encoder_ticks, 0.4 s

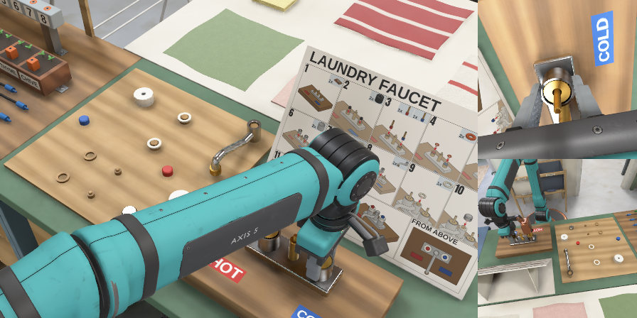R joints 23 -8 111 0 77 -106, 527 -202 88, -1 0 -100, -99 13 1, 40. Camera 4 -327 873, 61 32 -72, 47 -88 0
2314,1958,3313,2046,2923,845,40

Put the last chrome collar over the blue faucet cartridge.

2316,1957,3317,2051,2917,842,55
